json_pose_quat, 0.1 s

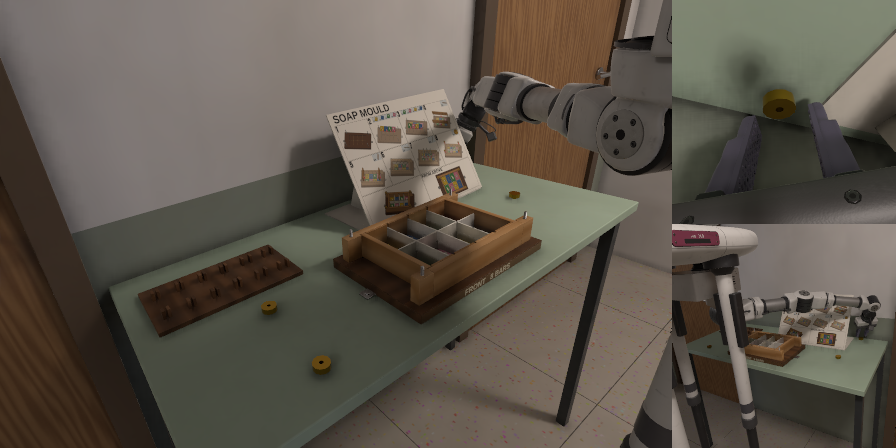R 870 -387 38, 36 29 -89, -64 77 -1, 39. Base. Camera 77 634 445, 73 -53 -44, -61 -79 -7
{"arm": {"position": [0.870, -0.387, 0.038], "rotation": [0.222, -0.329, 0.915, 0.077], "gripper": 0.039}, "base": [0.000, 0.000, 0.000]}

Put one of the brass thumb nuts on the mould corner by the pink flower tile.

{"arm": {"position": [0.870, -0.386, 0.038], "rotation": [0.222, -0.329, 0.915, 0.076]}}
